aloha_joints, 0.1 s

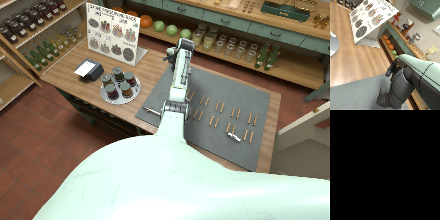R joints 26 42 61 16 -70 -27, 781 -265 88, 0 1 -100, 100 -1 0, 20, tips 22 29 129, 22 84 131, 8 52 89, -13 48 80. Torso joints 653. Head -17 60. Camera 94 -19 796, 48 -14 -87, -29 -96 0
[0.459, 0.740, 1.069, 0.287, -1.223, -0.463, 0.18, 0.022, 0.029, 0.129, 0.022, 0.084, 0.131, 0.008, 0.052, 0.089, -0.013, 0.048, 0.080, 0.653, -0.289, 1.050]

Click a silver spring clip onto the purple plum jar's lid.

[0.516, 0.784, 0.974, 0.261, -1.153, -0.435, 0.18, 0.022, 0.029, 0.129, 0.023, 0.084, 0.131, 0.008, 0.053, 0.089, -0.013, 0.048, 0.079, 0.653, -0.289, 1.050]
